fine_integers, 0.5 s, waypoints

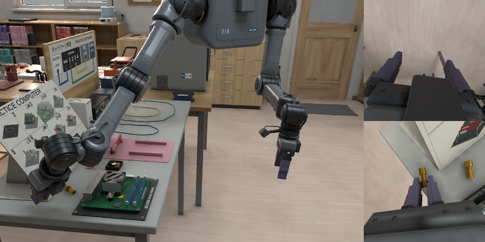R 246 -794 837, -50 -28 -82, -44 90 -4, 16. L 390 -18 779, 1 -12 -99, 77 -63 9, 94. Base. Camera 1086 -823 1360, -81 46 -37, 49 87 1
24644,-79383,83669,5563,-24895,2337,1647,38981,-1750,77916,27379,12838,-665,9400,0,0,0

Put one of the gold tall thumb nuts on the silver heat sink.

24137,-76677,85590,2306,-25657,5255,0,38953,-1722,77910,27382,12840,-658,9400,13,-11,4
